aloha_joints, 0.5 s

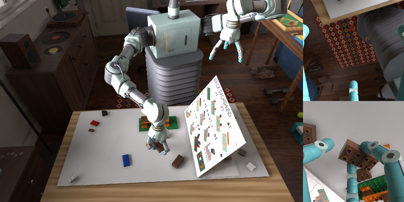R joints 92 35 -107 71 -110 90 -9, 600 -273 81, 0 0 -100, -95 -31 0, 44, tips 0 -43 145, 21 9 150, -22 9 150. L joints 121 43 -84 124 -99 123 -48, 341 176 353, 0 0 -100, 0 -100 0, 142, tips 0 82 147, 71 -41 147, -71 -41 147. Torso joints 353. Base. Camera 1138 -413 906, -71 16 -68, 26 96 -5
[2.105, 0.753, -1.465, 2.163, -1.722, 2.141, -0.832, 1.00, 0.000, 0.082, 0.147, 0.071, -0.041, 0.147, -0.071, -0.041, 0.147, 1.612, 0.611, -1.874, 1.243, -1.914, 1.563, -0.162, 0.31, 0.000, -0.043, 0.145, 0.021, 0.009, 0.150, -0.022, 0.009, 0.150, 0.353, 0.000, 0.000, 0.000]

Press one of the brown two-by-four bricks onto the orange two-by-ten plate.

[2.105, 0.752, -1.466, 2.162, -1.724, 2.141, -0.834, 1.00, 0.000, 0.082, 0.147, 0.071, -0.041, 0.147, -0.071, -0.041, 0.147, 1.732, 0.733, -1.917, 1.865, -1.976, 1.552, -0.391, 0.21, 0.000, -0.043, 0.145, 0.010, 0.008, 0.147, -0.010, 0.007, 0.147, 0.353, 0.000, 0.000, 0.000]
